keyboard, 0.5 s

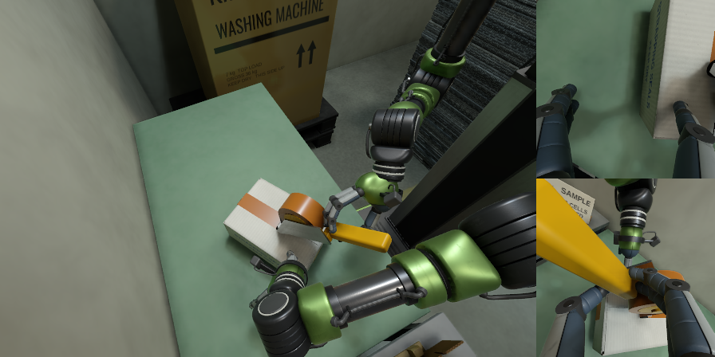R 121 498 192, -71 48 -52, -71 -53 47, 18, tips 0 -20 145, 12 12 145, -12 19 146. L -17 638 118, -25 95 20, 56 -2 83, 126, tips 0 76 145, 12 -74 147, -12 -73 147. Base. Camera 1553, -4 84 55, 100 5 0

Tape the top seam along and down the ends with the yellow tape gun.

R> d50 f15 s35 i3 j4 x15 L> thumb 0 -1 0
